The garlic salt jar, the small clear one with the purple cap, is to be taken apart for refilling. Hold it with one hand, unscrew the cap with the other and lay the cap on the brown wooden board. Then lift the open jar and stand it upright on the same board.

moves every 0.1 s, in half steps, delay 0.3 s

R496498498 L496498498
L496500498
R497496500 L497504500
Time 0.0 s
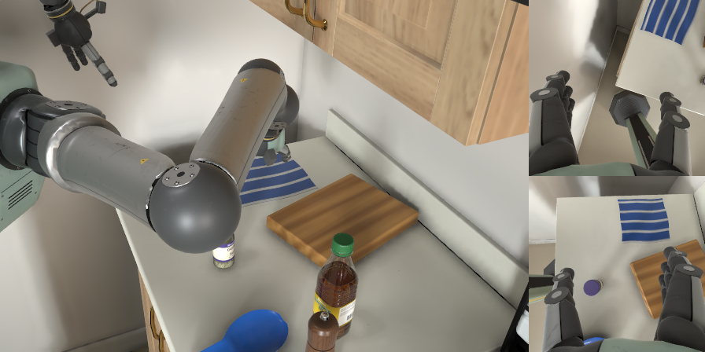C534 R499645484481578559591491541126t500425645i523574647m500574647r477574647e486591369 L410626547529593523563500422126t500576645i523426647m500426647r477426647e315546535

Re503510503 L497510500e503512500
Re501518502 L497516497e502520499
Re501522502 L497520497e502524499
Re503524503 L496522498e502524499
Re504528505 L496528498e501530502
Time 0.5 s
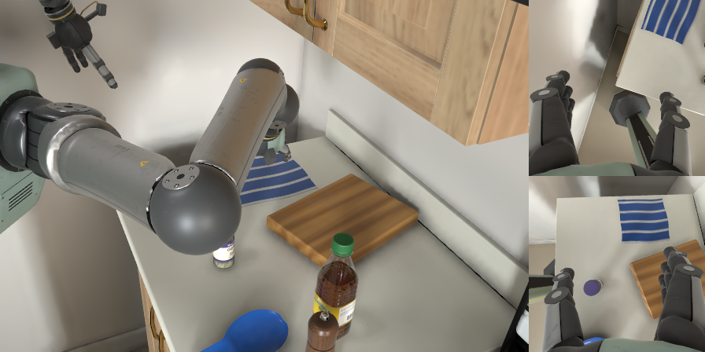C534 R499645484481578559591491541126t500425645i523574647m500574647r477574647e486593369 L410629547529593523563500422126t500576645i523426647m500426647r477426647e315549535

Re504530505 L497532500e501534502
Re504532505 L497534500e503536500
Re505532506 L497536500e502538499
Re506534508 L497540497e501542502
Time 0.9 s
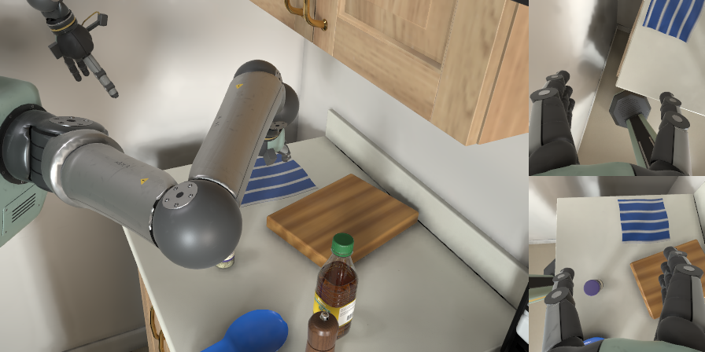C534 R499644484481578559591491540126t500425645i523574647m500574647r477574647e486599369 L410635547529593523563500422126t500576645i523426647m500426647r477426647e315555535

Re506534508 L497542497e501542502
Re508532509 L496540498e501542502
Re508532509 L497540500e501542502
Re509530511 L497540500e503542500
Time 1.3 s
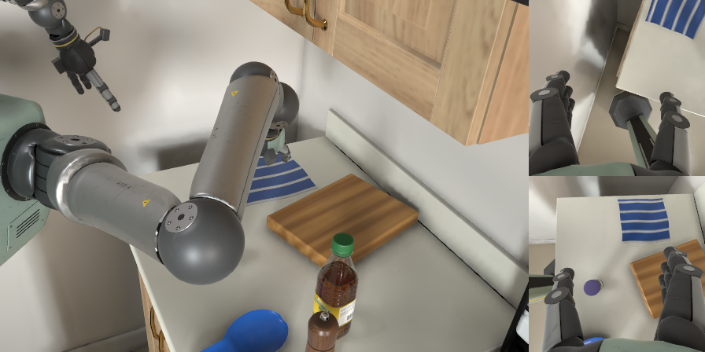C534 R499644484481578559591491540126t500425645i523574647m500574647r477574647e487606371 L410645547529593523563500422126t500576645i523426647m500426647r477426647e315564536

Re507530512 L497540500e502540499
Re507528512 L496536498e502540499
Re506526511 L497532497e502538499
Re505522509 L497530497e502534499
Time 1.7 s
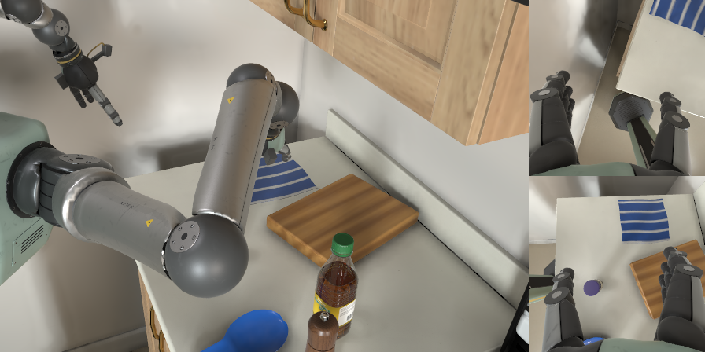C534 R499645484481578559591491541126t500425645i523574647m500574647r477574647e488613373 L410654547529593523563500422126t500576645i523426647m500426647r477426647e315573536

Re505516509 L497526500e502528499
Re504512507 L497522500e501524502
Re502510506 L497518500e501520502
R497500500 L496512498e501514502
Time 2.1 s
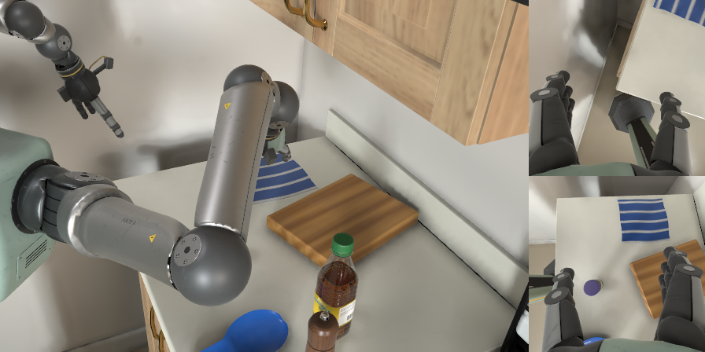C534 R499644483481578559591491540126t500425645i523574647m500574647r477574647e489618374 L410661547529593523563500422126t500576645i523426647m500426647r477426647e315581535

L496506498e501508502
hold
hold
R496502498499500498500 L514504486497494497500t500499500i500501500m500501500r500501500
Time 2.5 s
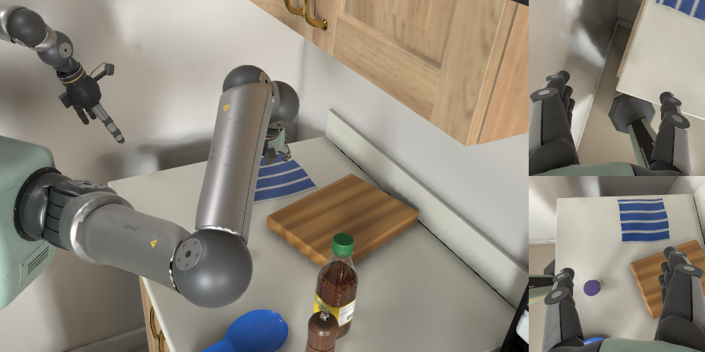C534 R499644484481578559591491541126t500425645i523574647m500574647r477574647e489620375 L410664547529593523563500422126t500576645i523426647m500426647r477426647e315584535

R493504498t500504500i500496500m500496500r500496500 L534508472494486492500t500496500i500504500m500504500r500504500
R495506497497498497500t500505500i500495500m500495500r500495500 L552512460489470486500t500495500i500505500m500505500r500505500
R495506497497498497500 L563514448482456478500t500495500i500505500m500505500r500505500
R492506496496498498500t500504500i500496500m500496500r500496500e496488501 L570516440474444472500t500496500i500505500m500505500r500505500
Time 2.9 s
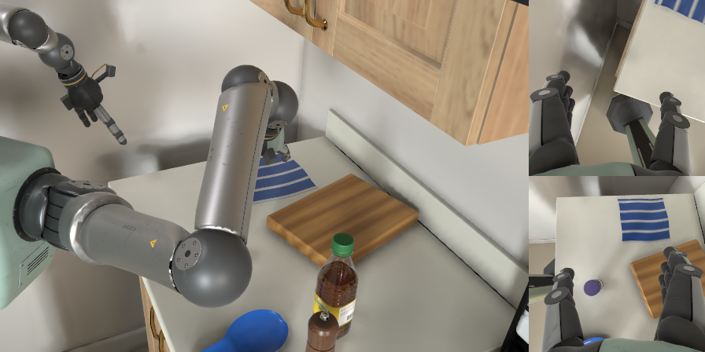C534 R499645484482579559591491541126t500425645i523573647m500573647r477573647e489620375 L413665545530593522567496426126t500574645i523427647m500427647r477427647e318584536

R492508496495498497500t500503500i500496500m500496500r500496500e492482499 L570516437469436469500t500496500i500505500m500505500r500505500
R492508496495498497500t500503500i500496500m500496500r500496500e493484501 L564514437465432467500i500504500m500504500r500504500
R491508495495498497500t500504500i500496500m500496500r500496500 L558514442462432466500t500496500i500504500m500504500r500504500
R491510495493496495500t500507500i500496500m500496500r500496500 L551512445458432467500t500493500i500504500m500504500r500504500
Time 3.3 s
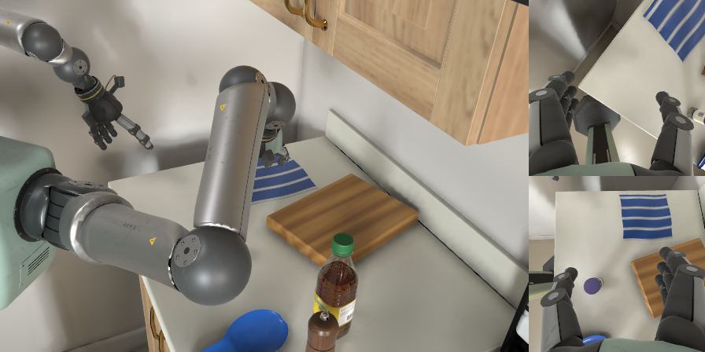C534 R498647483482581556590490542118t500431645i523566647m500566647r477566647e488617375 L429668532539590520587471461116t500569645i523434647m500434647r477434647e331588539

R491510495493496495500t500509500i500495500m500495500r500495500 L546510449456434469500t500491500i500504500m500504500r500504500e536528512
R489510493493496495500t500509499 L540512451455434470500t500491500i500504500m500504500r500504500
R491512492492496494500t500508499i500495499m500495499r500495499e490476503 L536510452453436471500t500492500i500505500m500505500r500505500
R491514492491496495500t500506500i500493500m500493500r500493500e488472505 L534510454449438472500t500493500
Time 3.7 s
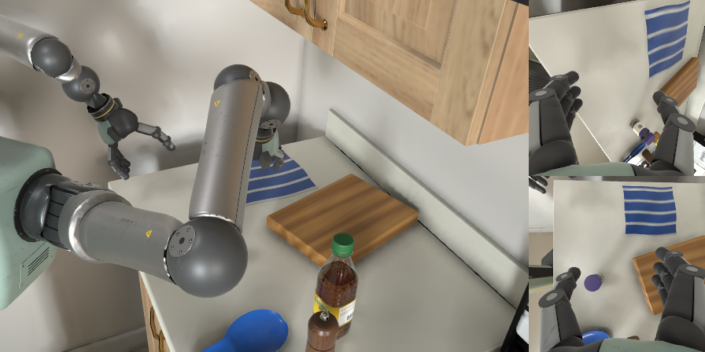C534 R497650482484584552589490545106t500438646i523561647m500561647r477561647e488615376 L442671520551585515583447520105t500562645i523439647m500439647r477439647e340595541

R488514492491496495500t500506500i500495500m500495500r500495500e495478509 L531508456446440472500t500494500i500505500m500505500r500505500
R488514492489494493500t500506500i500495500m500495500r500495500e499482511 L528508459444440473500t500494500i500504500m500504500r500504500
R490514490488494492500t500506500i500494500m500494500r500494500 L527508460443442475500t500494500i500506500m500506500r500506500
R488516489486494493500t500506500i500496500m500496500r500496500e493474511 L522510461441444476500t500494500
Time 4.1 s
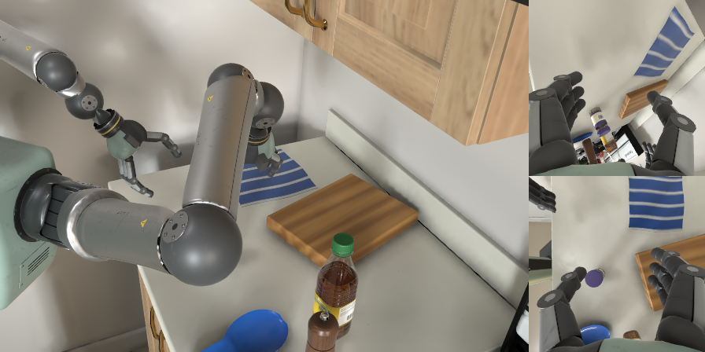C534 R495653480486588545587489548092t500445645i523555647m500555647r477555647e486610377 L450674510561578511549451572092t500554646i523444647m500444647r477444647e347603544

R485516489486494493500t500506500i500495500m500495500r500495500e489468512 L521508462440444477500i500505500m500505500r500505500
R485516489486494493500t500506500i500495500m500495500r500495500e490470513 L519508463438446478500t500501500i500505500m500505500r500505500
R488514489486494493500 L518508465435450478500t500501500i500505500m500505500r500505500
R488514489488494495500t500499500i500495500m500495500r500495500 L516508466434452479500t500500499
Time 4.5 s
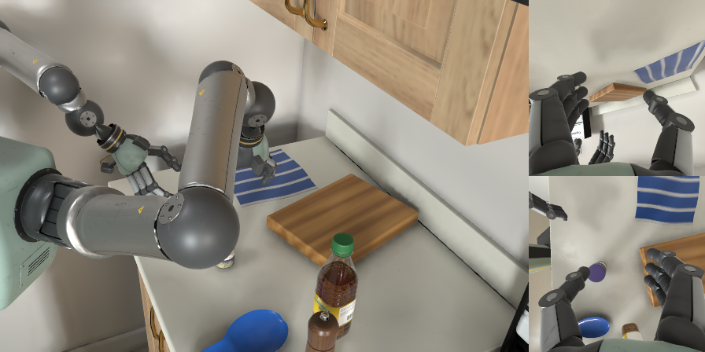C534 R493657478489593536584490553080t500452645i523550647m500550647r477550647e484604379 L456676501571570507504486599081t500548646i523450647m500450647r477450647e352612547

R487516490488492495500t500499500i500495500m500495500r500495500 L513508466432454481500t500498499
R488516489488492495500t500500499 L513508466431456482500t500499500
R488514489488494495500t500502500i500498500m500498500r500498500 L512508467429456483500t500495500i500504500m500504500r500504500e512568508
R490512490488494495500t500500499 L509508470426458483500t500499500i500501500m500501500r500501500e505572509
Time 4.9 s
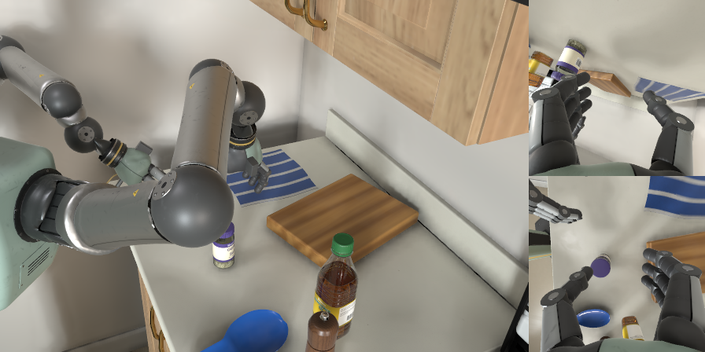C534 R491661476492596526581491559073t500454645i523544647m500544647r477544647e483599382 L461678494579561502470537588077t500548645i523454647m500454647r477454647e356625550

R490512490489494493500t500505500i500497500m500497500r500497500 L507510471425462484500t500497500i500502500m500502500r500502500
R490512490491494495500t500500499i500499500m500499500r500499500 L507510471425464487500t500501500i500498500m500498500r500498500
R490510490489496496500t500504500i500498500m500498500r500498500 L506510472425466487500
R491510492489496496500t500501500i500501500m500501500r500501500 L506510472423468488500e486606499
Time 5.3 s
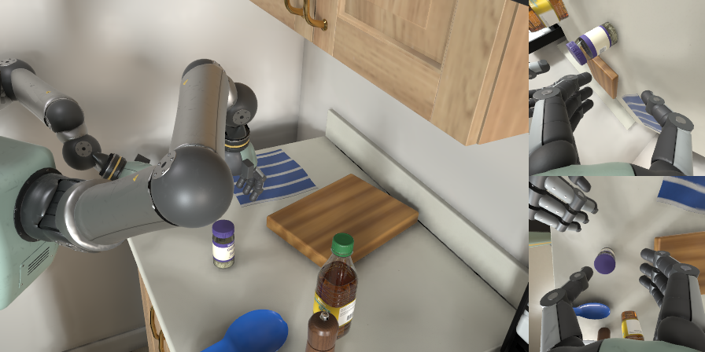C534 R490664473495598517577493563069t500455645i523542647m500542647r477542647e483595386 L464680487586550497455579542072t500546645i523456647m500456647r477456647e357642552

R491508492492496496500t500500501 L504512473423472488500e477608491
R491508492493496498500t500499500 L502512475421474490500e472612484
R492508491493496498500 L500512474420476491500e467614475
R494506492493496498500 L498514476420478491500e461612468
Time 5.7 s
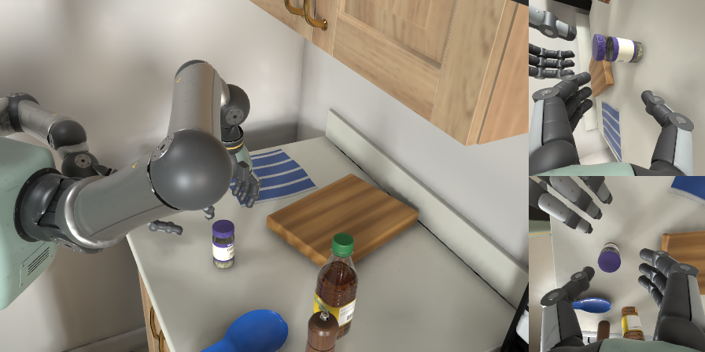C534 R488667472498600509575496566066t500457645i523541647m500541647r477541647e482591390 L466682482592539492460589479074t500547645i523455647m500455647r477455647e355664551

R493504495493496498500 L499516477420480491500e460606461
R493506495493496498500 L496518480418484492500
R493506495495498497500 L495520481418486495500
R495504494 L493522482419488496500e455586442
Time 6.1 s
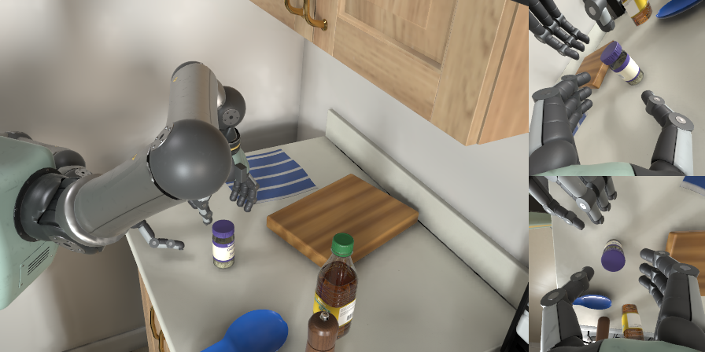C534 R487669470499600504573498568068t500456645i523542647m500542647r477542647e482589392 L466685477595527488473560425075t500547645i523454647m500454647r477454647e347689544

R496502495497498500500 L493524485427490496500e457572445
L494514492456496497500
hold
R497498500 L498498501499500498500
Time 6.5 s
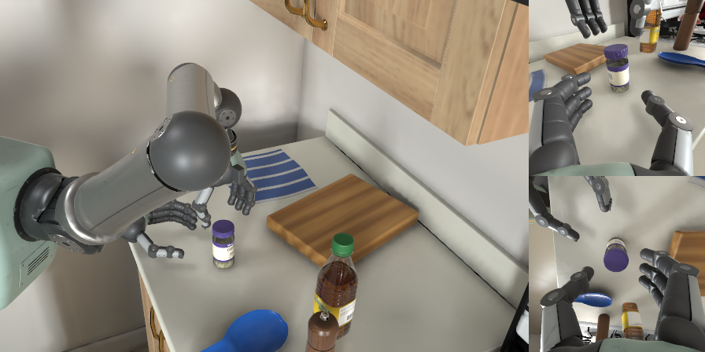C534 R487670469500600500572500570068t500456645i523542647m500542647r477542647e482588394 L465690473597516484482506402075t500547645i523454647m500454647r477454647e337708531

hold
L497498497
hold
hold
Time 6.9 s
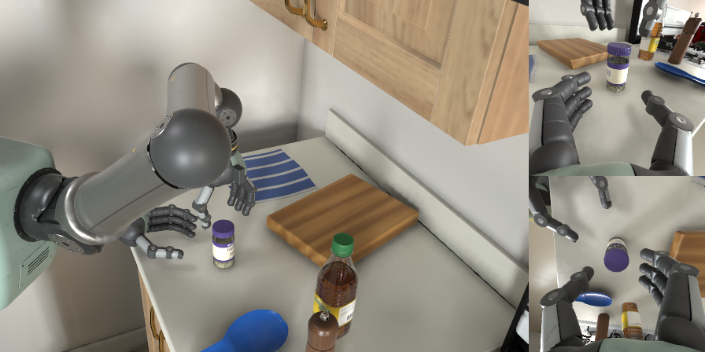C534 R487670469500600500572500570068t500456645i523542647m500542647r477542647e482588394 L465691473598514483483500402075t500547645i523454647m500454647r477454647e336710530

R496496498 L496498498
L495496497
hold
R496498498
hold
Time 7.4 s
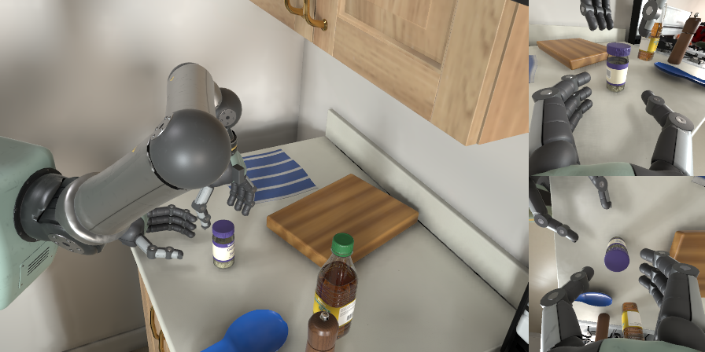C534 R487670469500600500572500570068t500456645i523542647m500542647r477542647e482588394 L465690473598514483483500402075t500547645i523454647m500454647r477454647e336710530

hold
R499506498t500504500i500497500m500497500r500497500 L516500497
R499512498t500505500i500498500m500498500r500498500 L535502495t500499500i500502500m500502500r500502500
R499518498t500501500i500499500m500499500r500499500 L548504492i500501500m500501500r500501500
R499522498t500503500i500497500m500497500r500497500 L551504489t500494500i500503500m500503500r500503500e545494486
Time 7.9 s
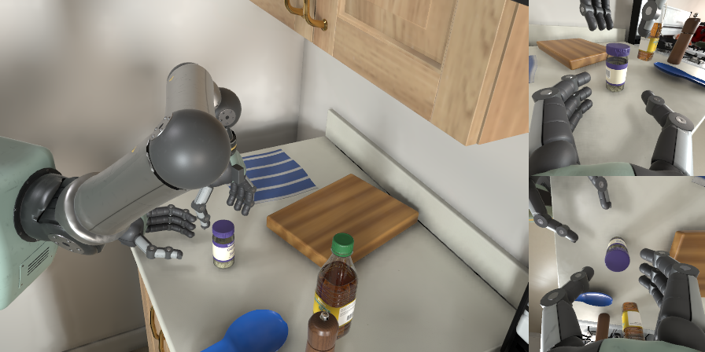C534 R486670469500600500572500570067t500456645i523541647m500541647r477541647e482588394 L466690473598514483483500402075t500547645i523454647m500454647r477454647e337710530

R496524498t500507500i500496500m500496500r500496500 L551502489t500499500i500501500m500501500r500501500e548492486
R497522500t500501500i500499500m500499500r500499500 L549500491t500497500i500504500m500504500r500504500e547492485
R497518500t500503500i500498500m500498500r500498500 L541498493t500496500i500505500m500505500r500505500e540494485
R497512497t500499500i500499500m500499500r500499500 L529498494e530494489
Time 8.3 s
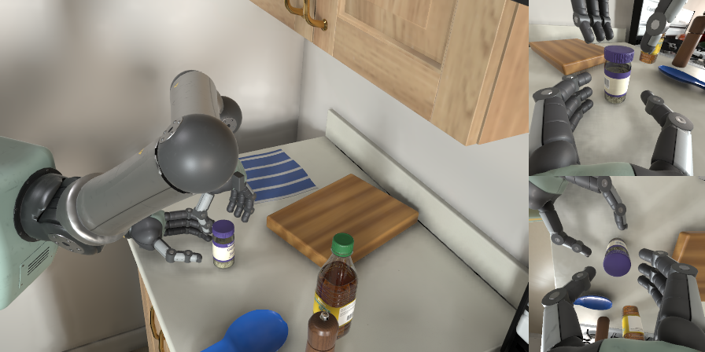C534 R487675469500600500572500570060t500460645i523538647m500538647r477538647e485590395 L478691471598514483483500402070t500544645i523456647m500456647r477456647e347709526

R497506497 L515500496t500496500i500505500m500505500r500505500e515496493
Lt500495500i500505500m500505500r500505500e506498498
Lt500494499
Lt500499500i500501500m500501500r500501500
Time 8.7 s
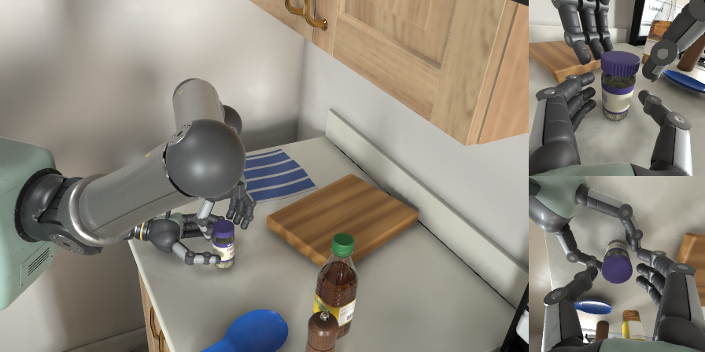C534 R487679469500600500572500570057t500462645i523537647m500537647r477537647e486591395 L485691470598514483483500402062t500541645i523461647m500461647r477461647e353708524

Lt500497500i500503500m500503500r500503500
Lt500495500i500505500m500505500r500505500
hold
Lt500495500i500505500m500505500r500505500
Lt500495500i500505500m500505500r500505500
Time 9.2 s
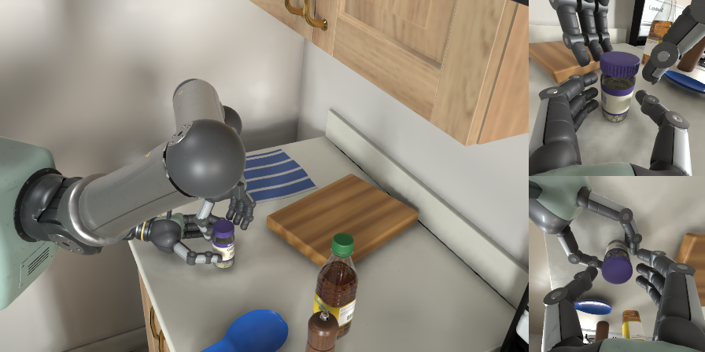C534 R487679469500600500572500570058t500462645i523537647m500537647r477537647e486591395 L485692470598514483483500402055t500537645i523465647m500465647r477465647e353708524

Lt500495500i500505500m500505500r500505500
Lt500495500i500506500m500506500r500506500
Lt500500499i500502500m500501500r500501500
Lt500490498i500504499m500505499r500505499
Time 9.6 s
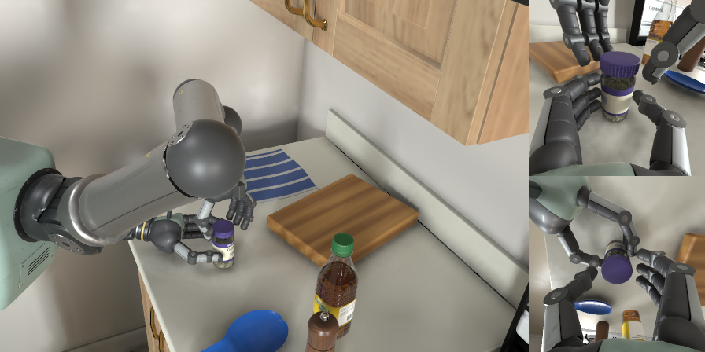C534 R487679469500600500572500570058t500462645i523537647m500537647r477537647e486591395 L485692470598514483483500402043t500532645i523471647m500470647r477470647e353708524

Lt500480494i500509497m500509497r500509497
Lt500473491i500512496m500513496r500513496
Li500512496
Li500513497m500513497r500513497
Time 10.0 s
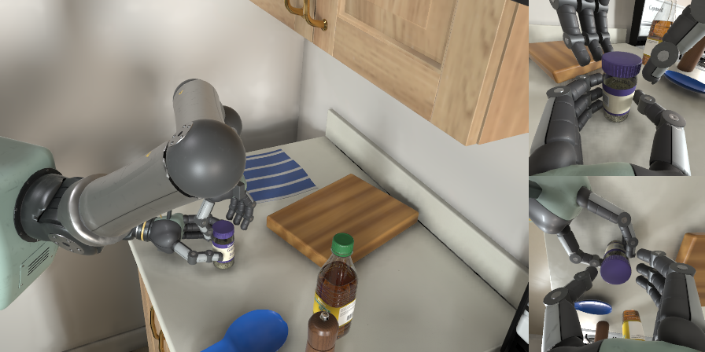C534 R487679469500600500572500570058t500462645i523537647m500537647r477537647e486591395 L485692470598514483483500402040t500531645i523473647m500473647r477472647e353708524

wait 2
R496498498499502498500t500501500
Rt500505500i500497500m500497500r500497500
Rt500501500i500498500m500498500r500498500
Rt500504500i500495500m500495500r500495500
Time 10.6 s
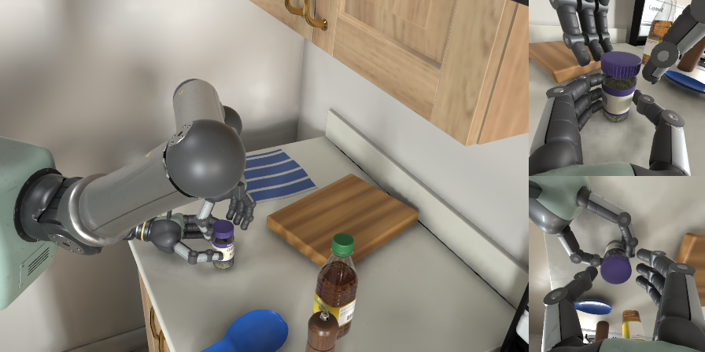C534 R487679469500600500572500569058t500462645i523537647m500537647r477537647e486591395 L485692470598514483483500402039t500530645i523473647m500473647r477473647e353708524

R497498497t500505500i500495500m500495500r500495500
Ri500495500m500495500r500495500
Rt500505500i500495500m500495500r500495500
Rt500505500i500495500m500495500r500495500
Rt500505500i500494500m500494500r500494500 L497498500
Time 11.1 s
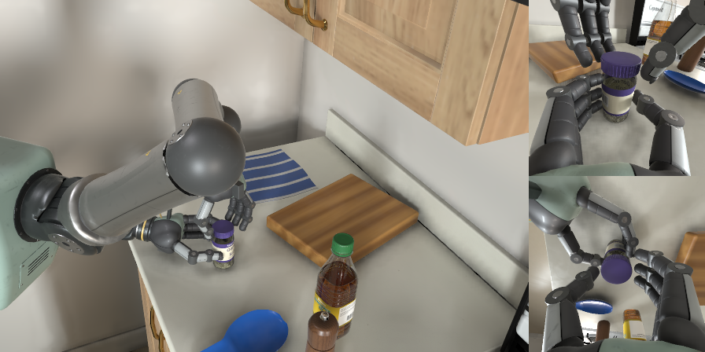C534 R487679469500600500572500569048t500466645i523532647m500532647r477532647e486591395 L485692470598514483483500402039t500530645i523473647m500473647r477473647e353708524

Rt500499500i500494500m500499500r500494500
Rt500499500i500494500r500494500
Ri500494500r500494500
Ri500494500r500494500
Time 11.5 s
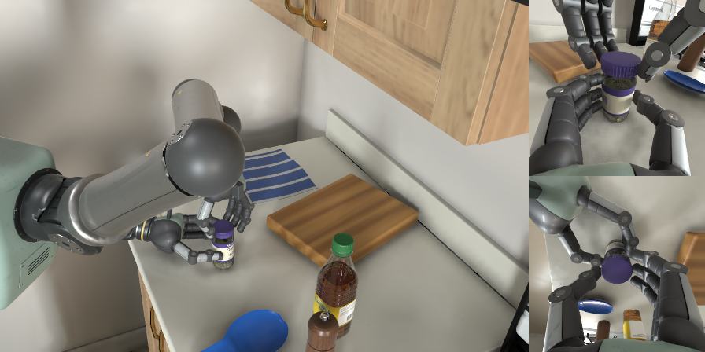C534 R487679469500600499572500569042t500469645i523526647m500529647r477526647e486591395 L485692470598514483483500402039t500530645i523473647m500473647r477473647e353708524

Ri500494500r500494500
Ri500497500r500494500
Ri500500499r500494500
Rt500503499i500497499m500498499r500498499
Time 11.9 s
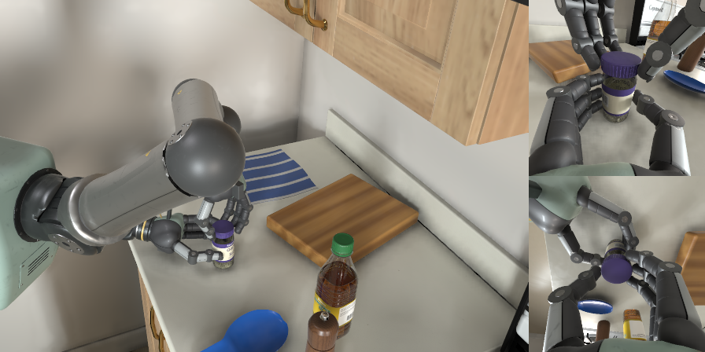C534 R487679469500600500572500569044t500468645i523520647m500530647r477520647e486591395 L485692470598514483483500402039t500530645i523473647m500473647r477473647e353708524

Rt500513497i500492498m500493499r500495498
Rt500519494i500488496m500490497r500492496
Rt500518495i500489497m500490498r500491497
R497498500500494500500t500518495m500490498r500491497
R497496500500488500500
R496496498500482500500
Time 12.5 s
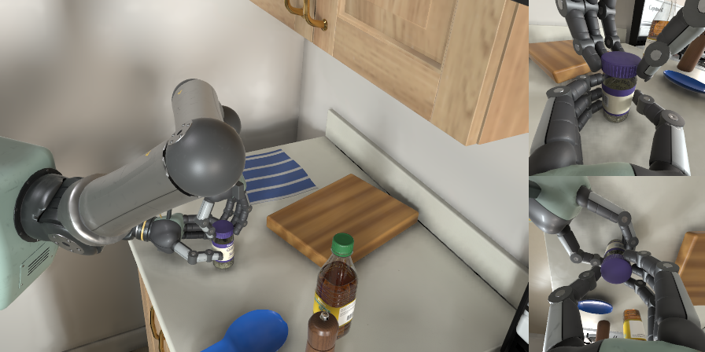C534 R487679469500600500572500569041t500470644i523518647m500528647r477516646e486591395 L485692470598514483483500402039t500530645i523473647m500473647r477473647e353708524

R496498498500478500500t500518495i500489497m500489498r500491497
R496498498500476500500t500520494i500487496m500487497r500490496
R497498500500472500500t500523493i500486495m500486497r500489496 L499498498500500500500
R499498498500466500500t500524492i500485495m500485496r500489496
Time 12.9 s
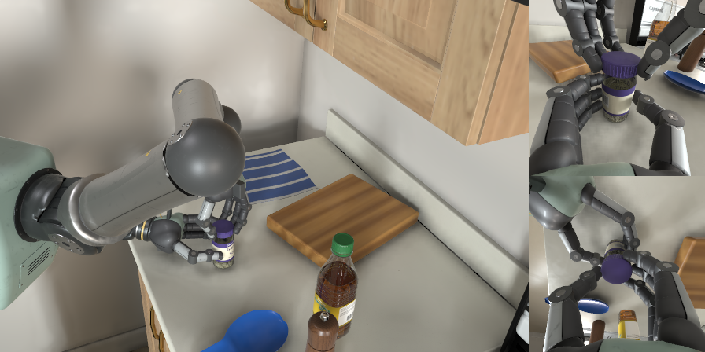C534 R487679469500600500565500576040t500470644i523518647m500528647r477516646e486591395 L485692470598514483483500401039t500530645i523473647m500473647r477473647e353708524

R497498497500462500500
R496496498500458500500
R496496498500458500500
R497498500500472500500
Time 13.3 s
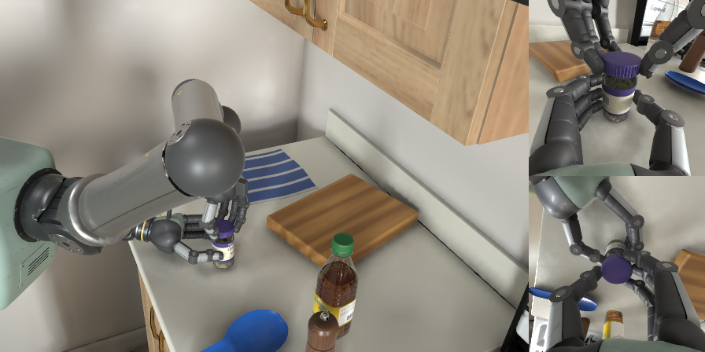C534 R487679469500600500547500588039t500471644i523518647m500528647r477515646e486591395 L485692470598514484484500401039t500530645i523474646m500474646r477473646e353708524

R497498500499488498500
hold
hold
R496498498498468501500
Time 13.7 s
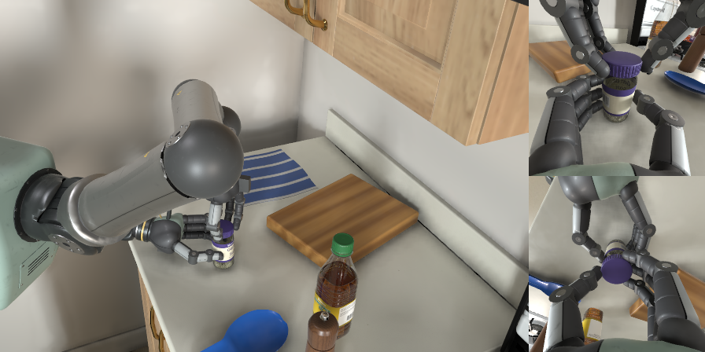C534 R487679469500600500525500597039t500471644i523517647m500528647r477515646e486591395 L485692470598514484484500401039t500530645i523474646m500473646r477473646e353708524

R496498498498436501500e494492502
R497498500500414500500t500521493i500488495m500487496r500489496
R497498500500398500500t500516495i500491496m500489497r500492497
R496496498498394501500
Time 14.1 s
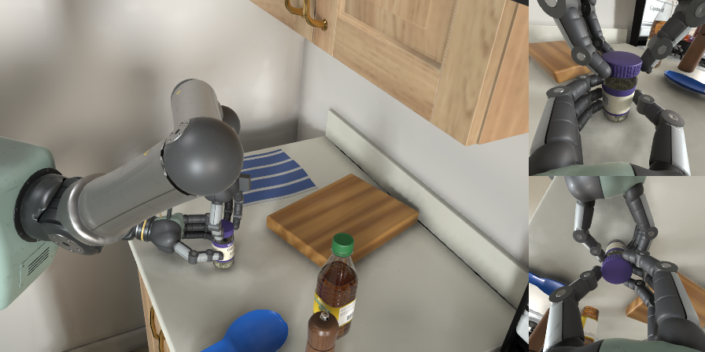C534 R487679469501600500509500600039t500471644i523517647m500528647r477515646e485590395 L485692470598514483483500401039t500530645i523474646m500473646r477473646e353708524

R496496498497392500500t500518495i500490497r500491497
R496498498499392498500t500517495i500491497r500492497
R496498498498392501500t500519494i500489496m500488497r500491496e491490502
R496496498498390501500t500517495i500491497m500490498r500492497
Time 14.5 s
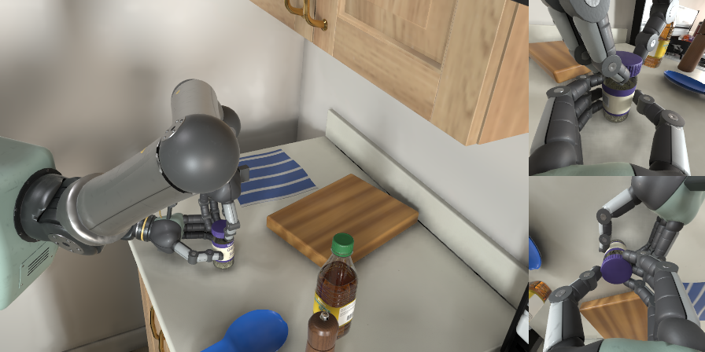C534 R486678469500600500438500578040t500470644i523517646m500528646r477515646e484589395 L485691470598514483483500401039t500530645i523474646m500473646r477473647e353708524

R496496498498392501500t500518495i500490497m500489498r500491497
R496498498500392500500t500520494i500489496m500488497r500490497
R497498497500390500500t500517496i500491497m500489498r500492498e516516500
R497498497499392498500t500519494i500489496m500488497r500491497
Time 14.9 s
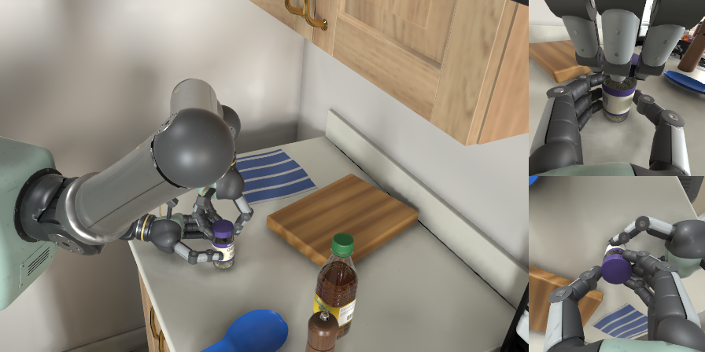C534 R486678469500600500400500508040t500470644i523517647m500528647r477515646e482588395 L485691470598514483483500401039t500530645i523474646m500473646r477473647e353708524

R497498497499392498500t500522493i500488496m500487497r500489496
R496496498497392500500t500517495i500491497m500490497r500492497
R496496498498392501500t500519494i500490497m500488497r500491497
R499498498500392500500t500517495i500491497m500490497r500492497
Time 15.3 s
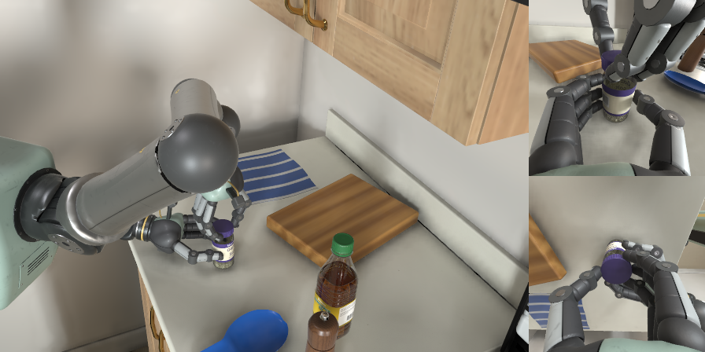C534 R486678469501600500426501432040t500470645i523517647m500528647r477515646e484589395 L485692470598514483483500401039t500530645i523474646m500473646r477473647e353708524

R499498498500392500500t500520494i500490496m500489497r500491497
R497498497497390500500
R497496497497392500500t500521493i500489496m500488497
R497496500500392500500
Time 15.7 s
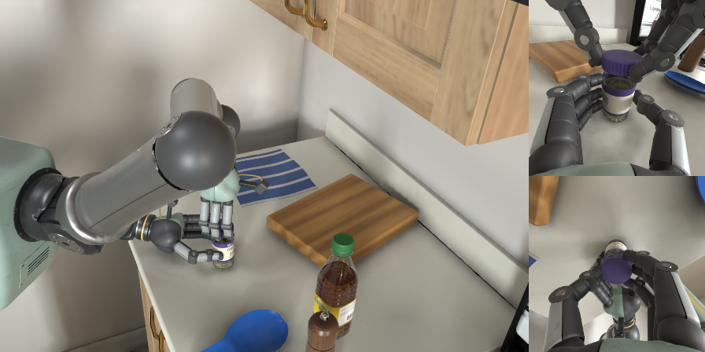C534 R486678469500600500499500400040t500470645i523517647m500528647r477515646e483588395 L485692470598514483483500401039t500530645i523474646m500473646r477473647e353708524

R499494498500394500500t500522493m500487497r500490496
R497492497500408500500e504506499
R497488500500430500500t500524492i500487495m500486496r500488495e516516500
R497486500500450500500e510510500
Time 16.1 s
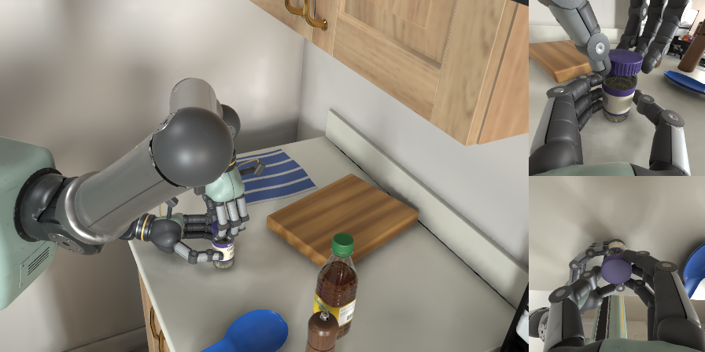C534 R486678469500600500572500431040t500470644i523517647m500528647r477515646e482587395 L485691470598514483483500401039t500530645i523474646m500473646r477473647e353708524

R497482500500466500500
R496480498499480498500r500489496 L496498498
R496482498500488500500
R497490500
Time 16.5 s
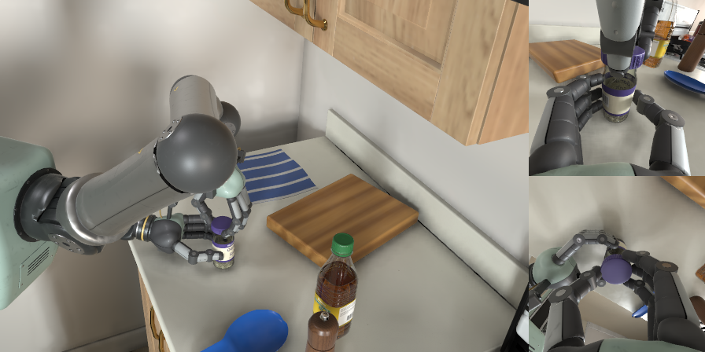C534 R487676469500600500596500473039t500471644i523517646m500528646r477515646e483589394 L485692470598514483483500401039t500530645i523473647m500473647r477473647e353708524

hold
R499498498
hold
R500496500
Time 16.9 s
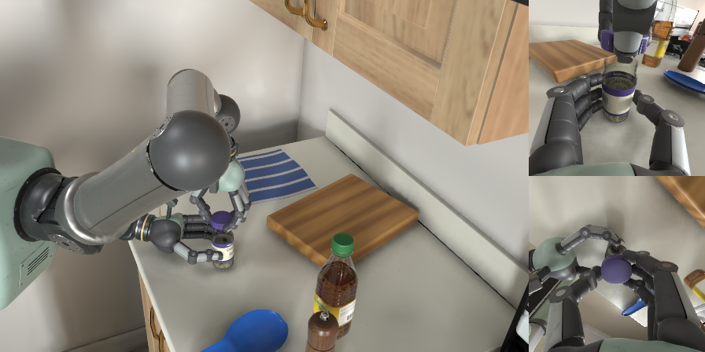C534 R486673469500600500598500480039t500470644i523517646m500528646r477515646e482588394 L485692470598514483483500401039t500530645i523473647m500473647r477473647e353708524

R512496505
R527498511
R545500517499500498500
R557504523
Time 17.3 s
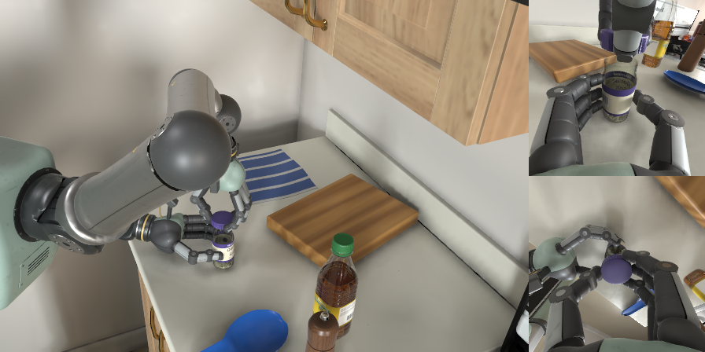C534 R487673469500600500598500480039t500470644i523517646m500528646r477515646e482588394 L485692470598514483483500401039t500530645i523473647m500473647r477473647e353708524

R568510527500506500500
R576516526502514499500
R574518524502524499500
R570518522502532499500
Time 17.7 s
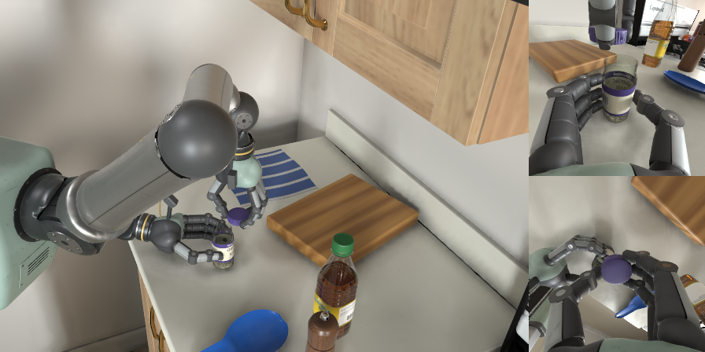C534 R498673473500600500598500480039t500470644i523517646m500528646r477515646e486586402 L485692470598514483483500401039t500530645i523473647m500473647r477473647e353708524

R565518519500534497500
R560518516500534497500
R553516514502534499500
R551516512502534499500
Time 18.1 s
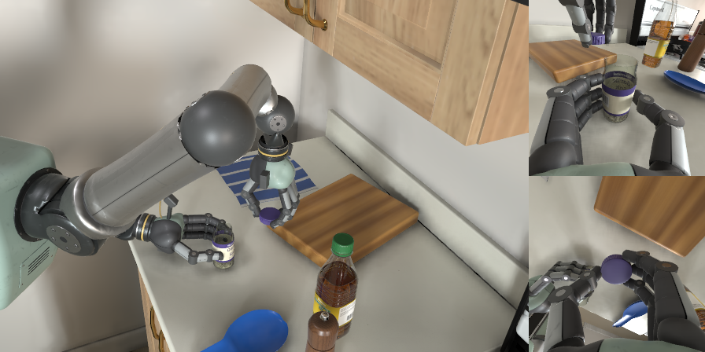C534 R515678479500600500592500461039t500470644i523517646m500528646r477515646e491588411 L485692470598514483483500401039t500530645i523473647m500473647r477473647e353708524

R550516511500536497500
R547516510499536498500
R544518510500534500500
R543520508502534499500
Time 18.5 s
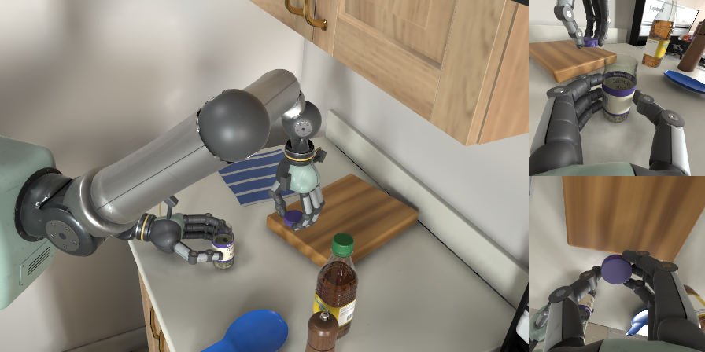C534 R528682482500600500579500438039t500470644i523517646m500528646r477515646e496591417 L485692470598514483483500401039t500530645i523473647m500473647r477473647e353708524

R539522507502532499500
R534522503502528499500
R523520502
R508516501500504497500
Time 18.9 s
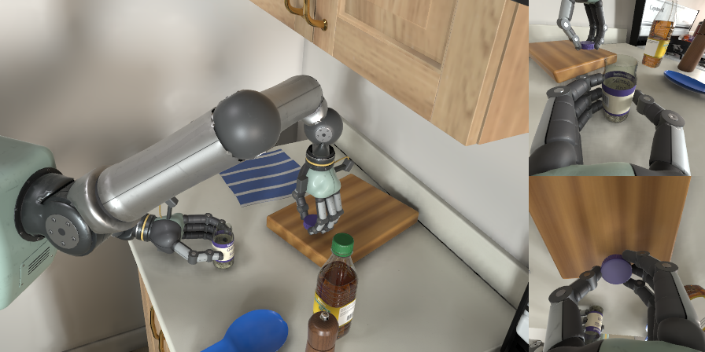C534 R538687484500600499559500420039t500470644i523517646m500528646r477515646e500595423 L485692470598514483483500401039t500530645i523473647m500473647r477473647e353708524

R500508500
hold
hold
hold
